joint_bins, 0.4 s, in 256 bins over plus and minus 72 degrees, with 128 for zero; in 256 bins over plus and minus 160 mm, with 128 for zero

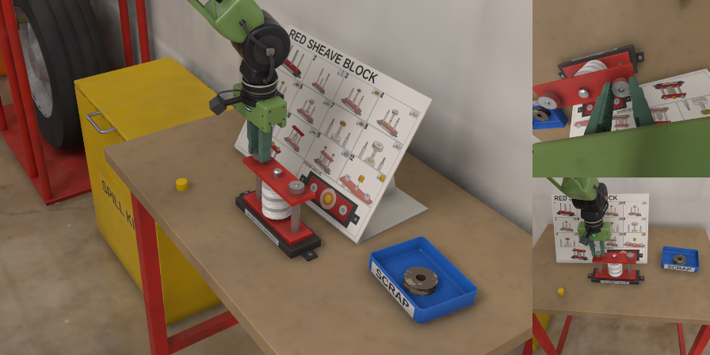R joints 0 43 96 0 40 166, 902 -6 124, 0 0 -100, -23 97 0, 25. Torso joints 687. Base. Camera 521 -1069 857, 29 77 -57, 94 -34 1

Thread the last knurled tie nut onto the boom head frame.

128 128 128 128 128 98 86 128 128 128 128
